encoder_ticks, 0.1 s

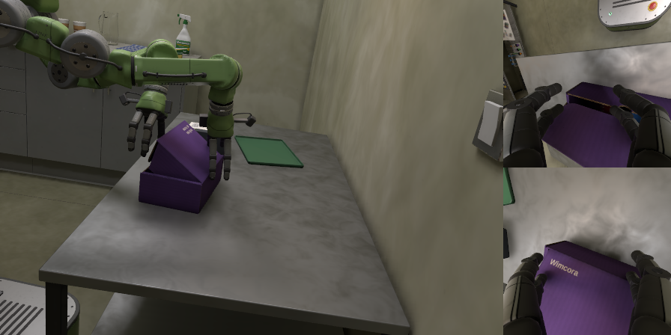R joints -20 43 19 33 162 108 -120, 636 84 100, 0 30 -95, 29 -91 -29, 126, tips 18 -74 147, 18 74 146, -18 72 147, -18 -74 146. L joints -13 -18 56 77 157 132 62, 458 5 114, 4 -44 -90, 3 90 -44, 76, tips 18 46 147, 18 -46 147, -18 -46 147, -18 46 146. Torso joints 731. Base. Camera 823 -1047 496, -8 94 -34, 98 13 15
1815,2539,2269,2423,3887,3277,682,126,18,-74,147,18,74,146,-18,72,147,-18,-74,146,1902,1846,2685,2919,3837,3547,2756,76,18,46,147,18,-46,147,-18,-46,147,-18,46,146,731,0,0,2048

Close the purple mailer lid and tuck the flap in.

1813,2538,2270,2423,3885,3279,688,126,18,-74,147,18,74,146,-18,68,149,-18,-74,146,1901,1846,2686,2919,3838,3545,2752,76,18,46,147,18,-46,147,-18,-46,147,-18,43,146,731,0,0,2048
